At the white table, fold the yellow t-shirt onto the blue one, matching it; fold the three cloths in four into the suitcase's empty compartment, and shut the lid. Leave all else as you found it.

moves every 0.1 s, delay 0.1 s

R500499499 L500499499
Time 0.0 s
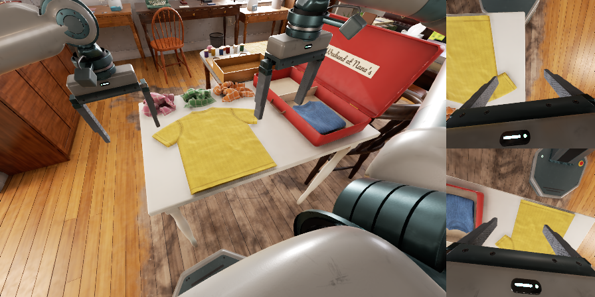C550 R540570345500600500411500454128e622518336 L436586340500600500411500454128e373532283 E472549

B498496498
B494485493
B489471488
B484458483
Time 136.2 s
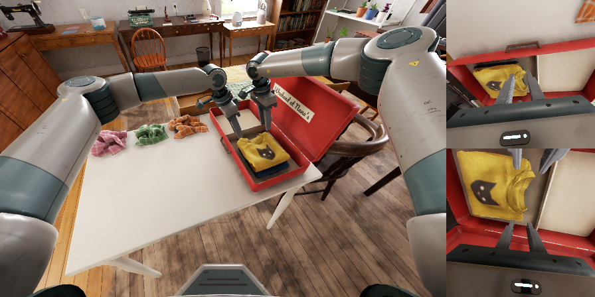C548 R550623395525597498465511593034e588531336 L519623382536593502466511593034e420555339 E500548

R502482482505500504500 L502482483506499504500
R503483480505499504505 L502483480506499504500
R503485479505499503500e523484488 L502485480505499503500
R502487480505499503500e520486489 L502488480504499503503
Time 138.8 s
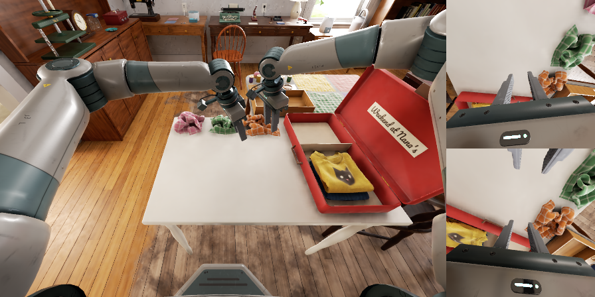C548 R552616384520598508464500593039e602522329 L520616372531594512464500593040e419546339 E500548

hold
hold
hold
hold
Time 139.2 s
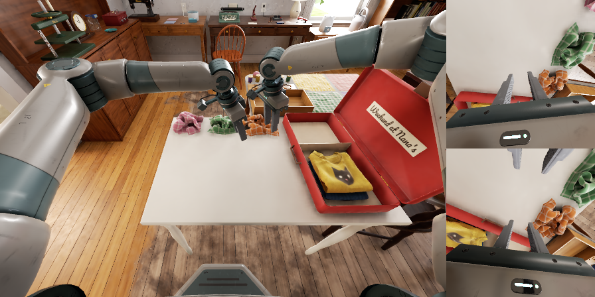C548 R552616384519598508464499593039e602522329 L520616372530595512464500593040e418546339 E500548

L500499499
hold
hold
hold
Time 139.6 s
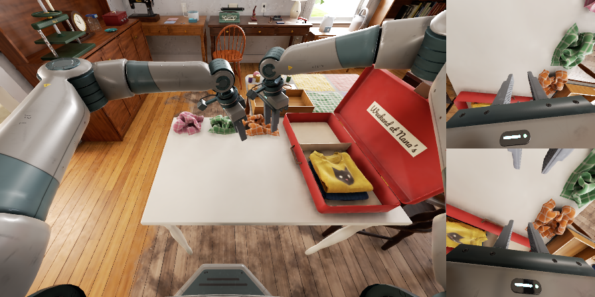C548 R551616384519598508464499593039e602522329 L520616372530595512464500593040e418546339 E500548

R494499499500499501500 L493499501500502501500
R488499500500498501500 L486499505501504502500
R479499501500496502500 L476499510501507503500
R472499503500494503497 L468500514502510504497
R466500505500492504500 L460500518502513506500
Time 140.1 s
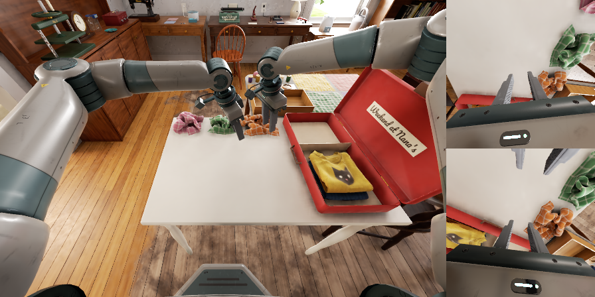C548 R549616385518598508462499593039e600522329 L516616374529595511467499594040e417546338 E500548

R462501507499491505497 L456501521502516507496
R461502509499490505500 L455502523502517508500
R462503511499490506500 L457503524503517508500e490498497
R465504512500490506500 L460504524503517508500
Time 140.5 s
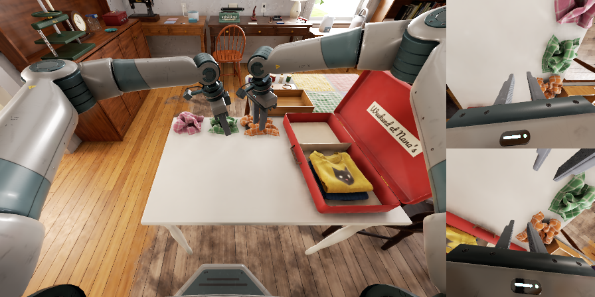C548 R538616387513599509454498589035e595524332 L504616380524597509483495598034e411546337 E500548

R468505514500490506496 L463504525503517509497
R472506515500489506500 L467505525503518509500
R474506516500489506500 L471507525503518509500
R479508517500489506500 L475508525503518509500
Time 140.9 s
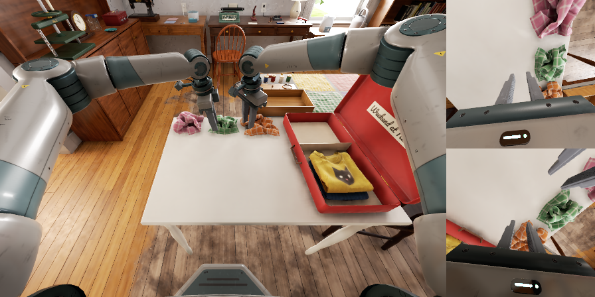C548 R527618391505599509445496583031e589528335 L492618388517598508502491600031e409545336 E500548

R482508518500490506497 L479508526503517508496
R486509518500490506500 L483509526503517508500
R489511519500490505500 L487510527503517508500
R493514520500492504500e486521506 L492514526503515507500
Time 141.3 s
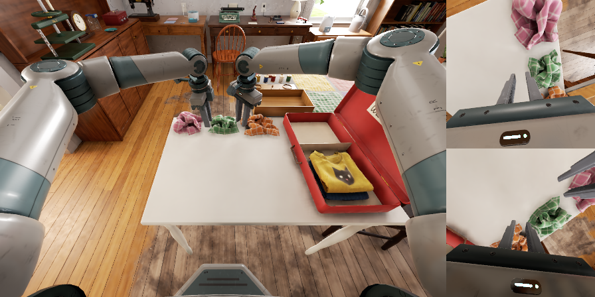C548 R521621398497600508435492575028e585535337 L484621398509599508525490596027e414547337 E500548

R496519521500494503500e484523506 L496518526502511506500
R499526522500496502500e480526507 L498526525502507504500
R499532521 L499532522
R500531518 L499531518
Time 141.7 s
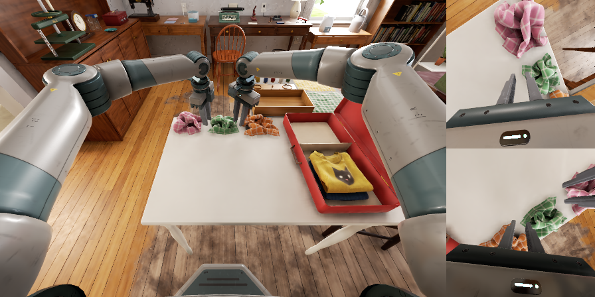C548 R519626404494600507430490571028e581540339 L483626405505599509536490593027e420550339 E500548

R500526514 L499526514
R501516508 L500516508
hold
hold
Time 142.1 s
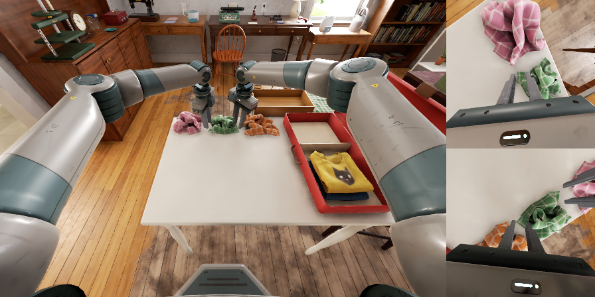C548 R519635409493600507430490570028e577547340 L483635410504599509538490592027e425555339 E500548

hold
hold
hold
hold
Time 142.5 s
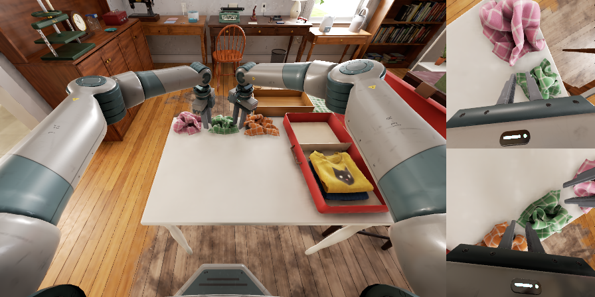C548 R519636410493599508430490570028e576548340 L482636411504599510538489592027e425556340 E500548

L501499499
hold
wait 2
R500499498500502500500 L501498497
R500499497500505501500 L501498496499501499500
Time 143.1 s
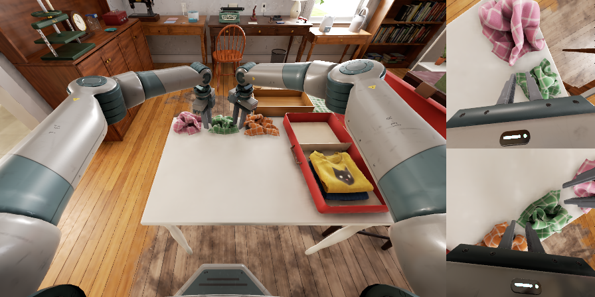C548 R519636410493599508430490570028e576548340 L483636411504599510537489592027e425556340 E500548

R501499496499509501500 L500499494499502499500e502500501
R501500495499512501500 L500500493499503499500
R501500495498515501500 L500501492499503499500
R501501494498518501500 L501501492499504499500
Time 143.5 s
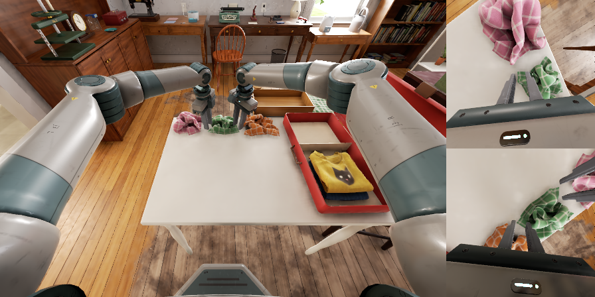C548 R519636409493599507437490577028e577547340 L483636410505599509539490591027e424556340 E500548

R502502495498520501500 L500502493498504499500
R502503495498520501500 L501503493498505499500
R501504496498520501500 L501504494498505499500
R501505496498520501500 L501505495499505499500
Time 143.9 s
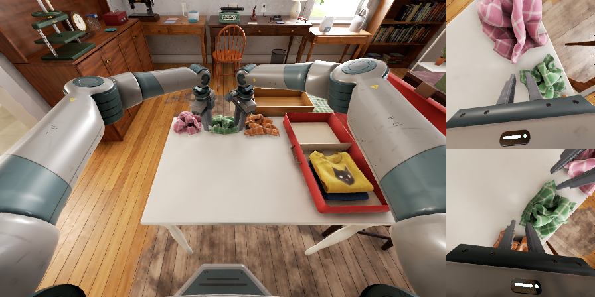C548 R520637408493600506457491590028e578547340 L483638408507600506544491589027e423557339 E500548

R500506497498520501500 L501506496499504499500
R500507498498518500500 L501507497499504499500
R500510499499512500500 L502510499
R500513501499507500500 L502513500
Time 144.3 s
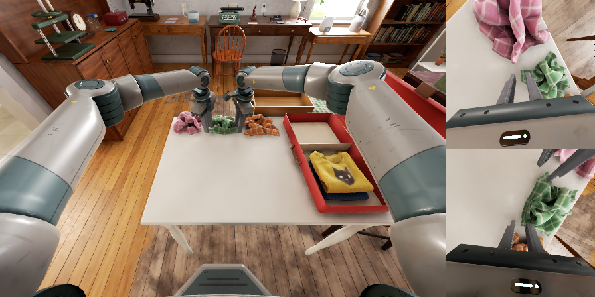C548 R520640407494600505474493596028e577548340 L484640407508600505548492588027e423558339 E500548

R500512504 L503512503
R499509507 L504509506
R498506507 L504506507
R498505507 L504505506
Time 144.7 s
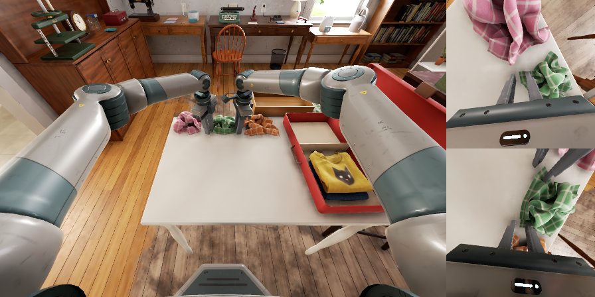C548 R520644409494600505478494597028e574552340 L485644409508600505548492587027e427561340 E500548

R499504504 L503505503
R499504502 L501504501
R500503500 L500503500
hold
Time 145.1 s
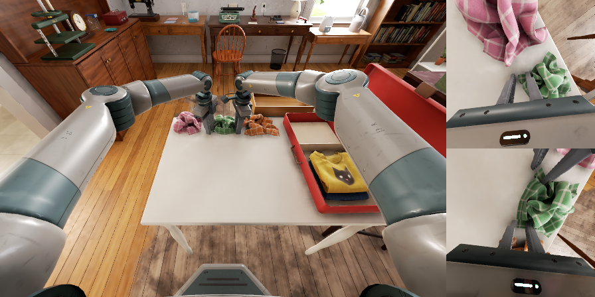C548 R519645411494600505478494597028e572553340 L485645410508600505548492587027e429562340 E500548

hold
hold
R500501499500500500497 L500501499500500500497
hold
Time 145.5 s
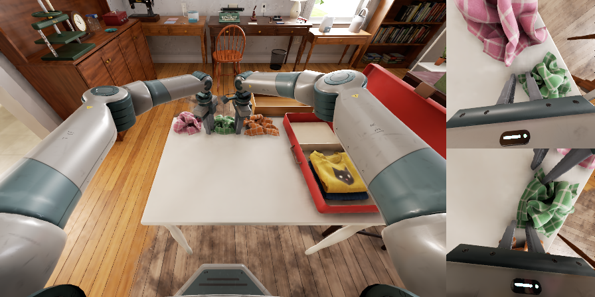C548 R519645411494600505478494597026e571554341 L485645410508600505548492587027e429562340 E500548

R500501499500500500497 L500501499500500500497
hold
R500501499501500500497 L500501499500500500497
hold
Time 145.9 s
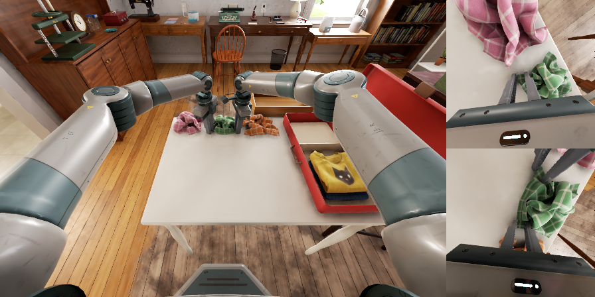C548 R519645411494600505478494597019e571554341 L485645410507600504548493587019e430562340 E500548

R500501499501500501497 L500501500501500499497
hold
R500501500500500500497 L500501500500500499497
L500501500500500500500
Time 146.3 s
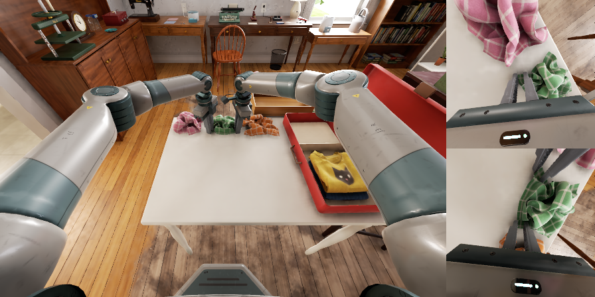C548 R519645411494600505478493597014e572554341 L485645410508600504548492587014e429563340 E500548

R500501500500500500497 L500501499500500500497
hold
R500501499500500500497 L500501499501500500497
hold
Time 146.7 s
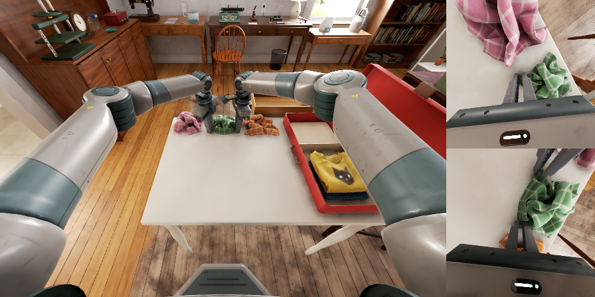C548 R519645411494600505478494597007e571554341 L485645410508600504548492587007e429563340 E500548

R501500499500500500497
hold
hold
hold
R500501499
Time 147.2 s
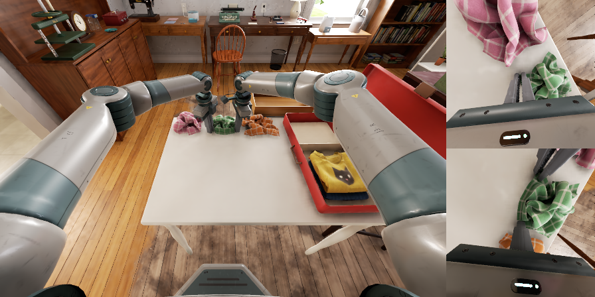C548 R519645411494600505478494597000e571554341 L485645410508600505548492587007e429563340 E500548

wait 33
R501497499 L500497499
R501495499500499500507 L500495499500500500497
R500494499500498500500 L500494499499500501500
R500494498500495499511 L500495498499501501507
